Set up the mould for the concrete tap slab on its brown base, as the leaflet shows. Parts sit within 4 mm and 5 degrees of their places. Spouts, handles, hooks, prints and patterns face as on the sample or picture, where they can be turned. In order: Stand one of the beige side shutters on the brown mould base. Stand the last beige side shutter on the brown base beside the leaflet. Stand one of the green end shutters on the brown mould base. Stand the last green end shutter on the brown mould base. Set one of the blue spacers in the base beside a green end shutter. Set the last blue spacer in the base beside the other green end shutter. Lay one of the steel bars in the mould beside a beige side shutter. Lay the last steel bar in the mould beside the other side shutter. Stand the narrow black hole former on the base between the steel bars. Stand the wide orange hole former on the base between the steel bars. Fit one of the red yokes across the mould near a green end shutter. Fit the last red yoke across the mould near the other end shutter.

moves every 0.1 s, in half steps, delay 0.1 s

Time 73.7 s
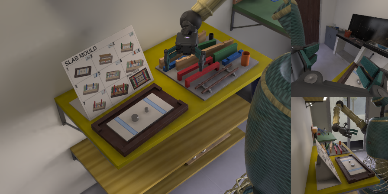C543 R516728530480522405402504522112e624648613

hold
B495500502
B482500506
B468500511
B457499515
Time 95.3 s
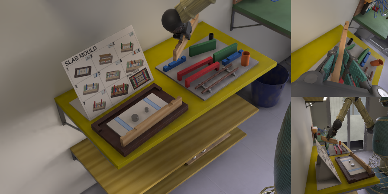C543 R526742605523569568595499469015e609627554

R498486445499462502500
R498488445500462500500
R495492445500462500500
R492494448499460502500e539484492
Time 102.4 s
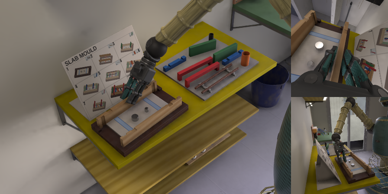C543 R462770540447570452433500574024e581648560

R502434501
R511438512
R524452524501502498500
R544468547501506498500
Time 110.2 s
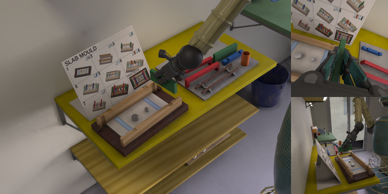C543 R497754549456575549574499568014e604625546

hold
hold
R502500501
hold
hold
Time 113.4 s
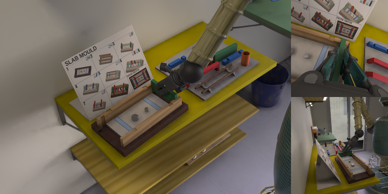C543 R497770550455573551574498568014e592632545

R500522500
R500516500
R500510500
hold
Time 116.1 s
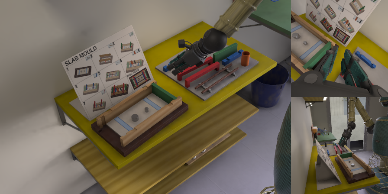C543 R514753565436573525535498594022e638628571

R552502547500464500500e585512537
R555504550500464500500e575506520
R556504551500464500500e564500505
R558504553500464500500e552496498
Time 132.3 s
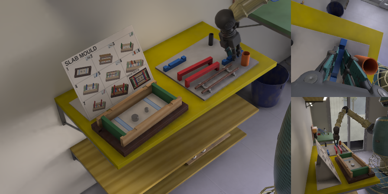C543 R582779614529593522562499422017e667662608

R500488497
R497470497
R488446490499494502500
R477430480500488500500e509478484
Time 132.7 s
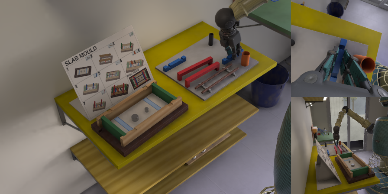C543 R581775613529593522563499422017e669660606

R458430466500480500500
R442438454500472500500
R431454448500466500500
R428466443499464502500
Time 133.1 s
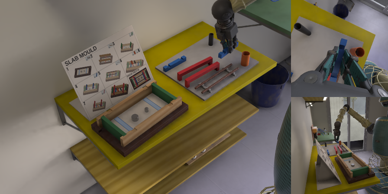C543 R571761605524593527576499434017e663653602

R426476441499464502500
R425482443499462502500
R425488443499462502500e443494493
R425494443497464500500e440500496
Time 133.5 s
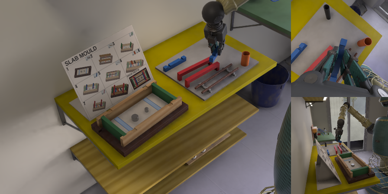C543 R555756592516594531591499458017e650649598

R427498444497464500500
R426500441499464502500
R426500441497462503500
R428502443499462502500
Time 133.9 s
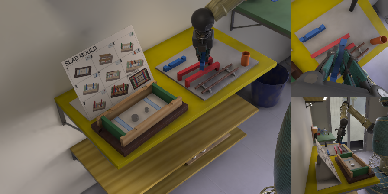C543 R538755580507594533599498485017e636649595

R427504444499464502500
R425504443499464502500
R425502443499462502500e441514491
R428504443499462502500
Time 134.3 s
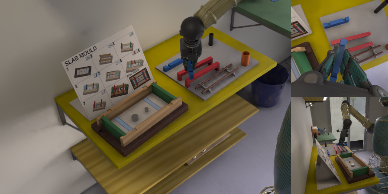C543 R522756567498594533599498513017e621650592

R427504444499464502500
R425504443497464500500
R425502443497464500500
R428504445499464502500
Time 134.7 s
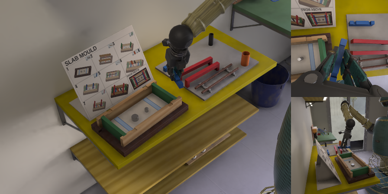C543 R506757554490595530592497540017e608653588

R434504448499466502500
R440502453499470502500
R452502464499474502500
R463502473499480502500
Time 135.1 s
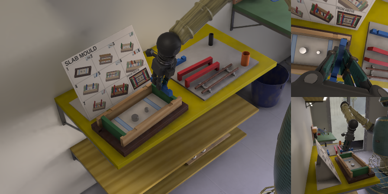C543 R492758543483595525579498561017e597656585

R475502483500488500500
R485500490500492500500
R492498493
hold
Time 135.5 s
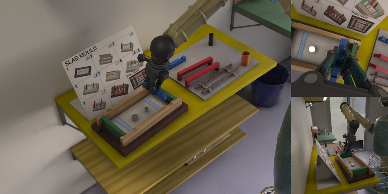C543 R487758539481595523573498568017e594658584

R500500500
hold
hold
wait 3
R500518500
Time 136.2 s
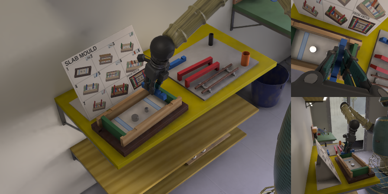C543 R487758539481595523573498568017e594658584

R500534500
R500534500
R500522500
R500512500
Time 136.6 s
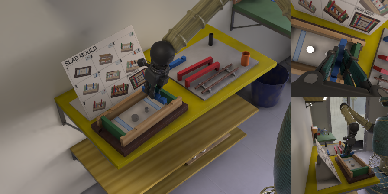C543 R487765539481595523573498568017e592660584

R499506502
R497504503
R497504503
R499506502
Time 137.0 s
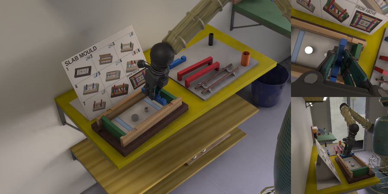C543 R486766540481595523573498568017e591661584

R500510500
R503516497503500503500
R503522497505500504500e493506499
R501526496505500504500
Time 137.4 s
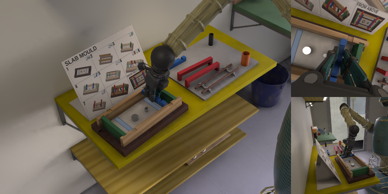C543 R487770539479595525573498568017e590662584

R501528498503500503500
R501524498
R501520498
R500516500
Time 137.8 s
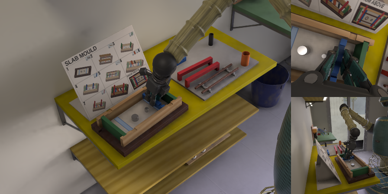C543 R487775539478594526573498568017e588664584

R498510499
hold
hold
hold
R500502500500500500510
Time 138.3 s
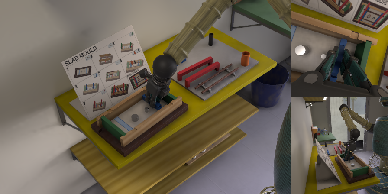C543 R487776539478594527573498568017e587664584

hold
hold
hold
hold
hold
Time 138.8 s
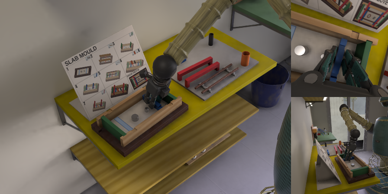C543 R487777539478594527573498568027e587664584

R500484500
R502466501
R503442503500498500500
R503428508498494499500
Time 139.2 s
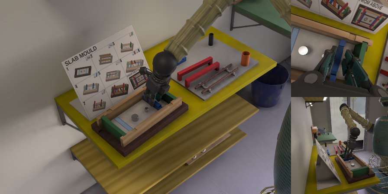C543 R487769540478594526573498568027e591661584

R507428522498486499500
R512438535497478497500
R519456545497472497500
R519470554498466499500
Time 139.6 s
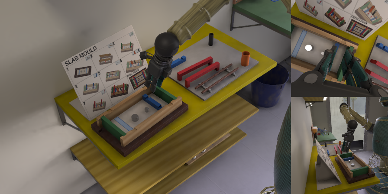C543 R490756546476595521561499579027e603660591

R520486557498462499500
R521496558500462500503
R522504557502464501500
R521508555502464504500
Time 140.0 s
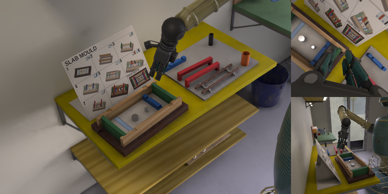C543 R494754559471595512536499593030e616667603

R521512555502464504500
R520516557502464507500
R521516555502464510500
R521518552502464510500
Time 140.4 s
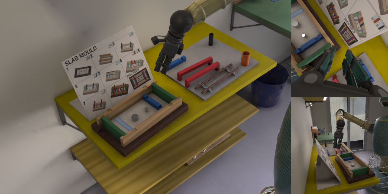C543 R499757572464593504509499600030e629677613

R521522552501466511500
R519522554499466513500
R519522554498466514500
R519520551497468516500
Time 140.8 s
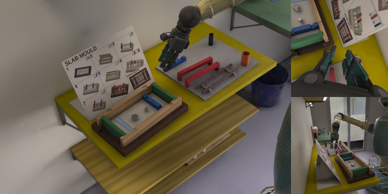C543 R503762583456589492482500598030e643690621

R519520548496468517500
R519520548496468517500
R518522550494468519500
R517522547493470518500
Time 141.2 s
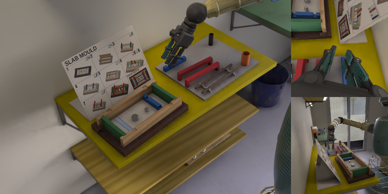C543 R507767594448582476458500591030e656705627

R516520543491472516500
R514516536491474516500
R512514529492480512500
R510512522495486509500
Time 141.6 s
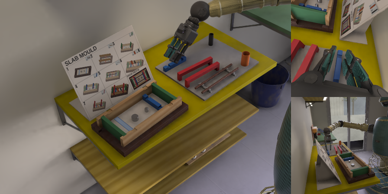C543 R510771602445574460442501581030e662718629

R505508512496490507500
R502504507496494505500
R500500503
hold
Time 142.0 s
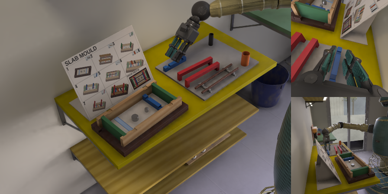C543 R511772604445570455437501578030e663722630

hold
R500508497
R498516496
R500520497
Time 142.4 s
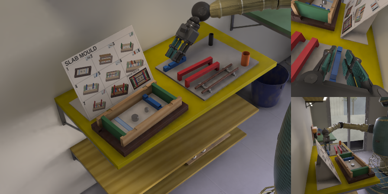C543 R511773604445570455437501578030e663723630

R498522499
R500520500500498500500
R500516500500498500470
R498510499
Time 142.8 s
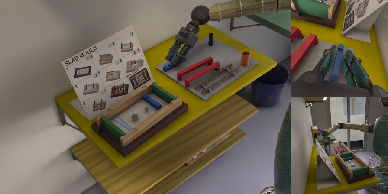C543 R511778604445570455437501577029e663724630

R500504497
hold
hold
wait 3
R498486499
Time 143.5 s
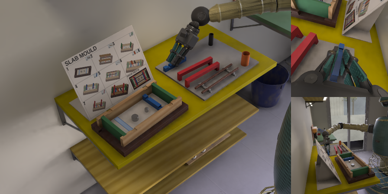C543 R511778604445570455437501578016e663725630

R497468497500502500500
R494442489500506500500
R488422477501510498500
R477418459501516498500
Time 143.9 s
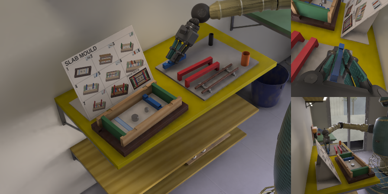C543 R510769603444570457440501580016e663719629

R465426443500524500500
R458442429500532500500e469438489
R456458422500536500500e462430486
R455472421500536500500e450416478
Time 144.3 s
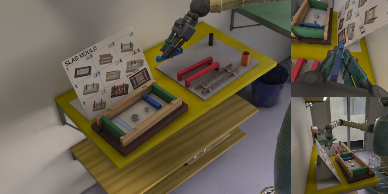C543 R502755590437572470457501590016e656705627

R455480421500534500500e440410472
R456488422500534500500e431414467
R459492425501534498500e425422464
R458498424500534497500
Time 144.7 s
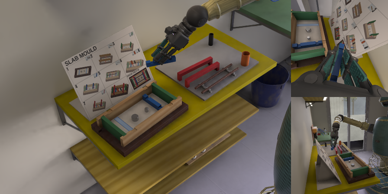C543 R493752573431572488483500599016e642686620

R455502421498536499500
R455506421498538499500
R455506421500538500500
R455506421500538500500
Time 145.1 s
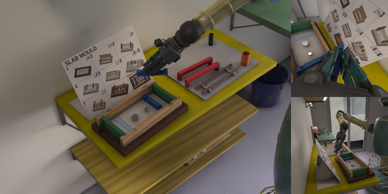C543 R483753556432573508511499599016e619676609

R455508421498538499500
R455508421500538497500
R455508421501538498500
R456506419500538500500
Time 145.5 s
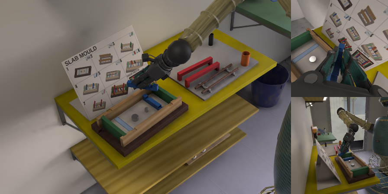C543 R473755539437573527539499592016e594670593

R456508419500536500500
R458508426500534500500
R461506432500532500500
R469504444500526500500
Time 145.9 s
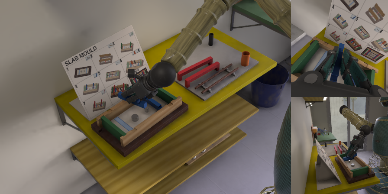C543 R464756522447573544562498578016e573669573

R476504455500520500500
R484502470500514500500
R490500481500510500500
R495500490
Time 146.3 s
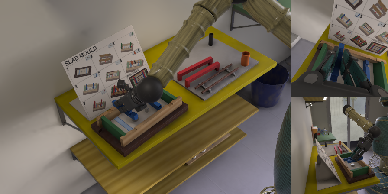C543 R459757513454573551573498568016e564670563

hold
hold
hold
hold
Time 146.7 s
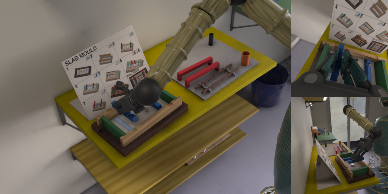C543 R458757512455573551574498568016e564670562

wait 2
R500516500
R500530500
R500530500
R501520498
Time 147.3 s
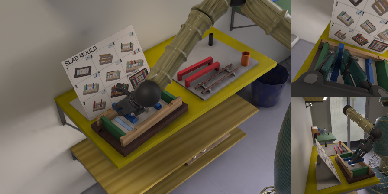C543 R458762513455573551574498568016e562672562

R500512500
R497508503
R497504503
R499504502
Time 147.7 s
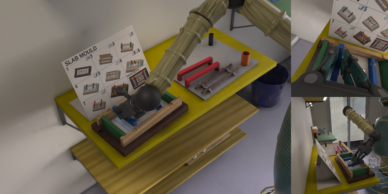C543 R458764513455573551574498568016e562673563

R500506500
R500510500
R501516498502500501500
R503524497505500504500
